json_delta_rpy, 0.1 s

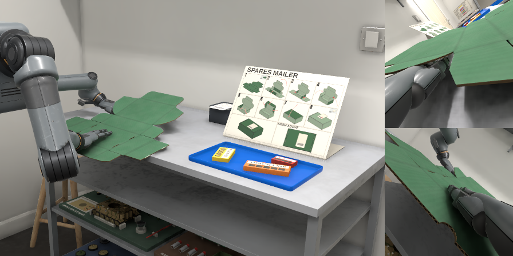R 414 -14 744, 48 12 -87, 82 31 49, 32, tips 60 102 74, 34 146 92, 6 157 96, -22 147 93. L 686 136 772, 13 -31 -94, -37 86 -34, 28, tips 58 -103 74, 33 -143 97, 6 -153 102, -22 -144 97. Base. Camera -570 -1277 1307, 75 60 -28, 63 -78 2

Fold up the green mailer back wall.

{"right": {"position": {"x": -2.8, "y": -1.2, "z": 0.8}, "rotation": {"roll": -0.8, "pitch": 2.5, "yaw": 0.3}, "grip": 0.19, "middle": {"middle_x": 0.0, "middle_y": -0.4, "middle_z": 1.4}}, "left": {"grip": 0.30}}
